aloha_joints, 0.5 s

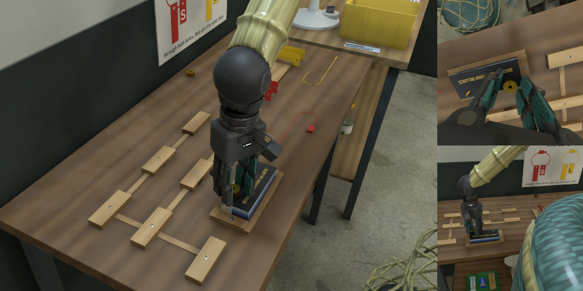R joints 127 -7 54 105 -54 -49 117, 554 243 59, 0 0 -100, 53 85 0, 36. Torso joints 556. Camera 340 752 580, 35 -71 -61, -89 -46 3
[2.210, -0.126, 0.946, 1.824, -0.947, -0.851, 2.048, 0.32, 0.556]

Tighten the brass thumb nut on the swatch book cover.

[2.058, -0.030, 1.088, 1.823, -1.147, -1.018, 1.053, 0.32, 0.555]
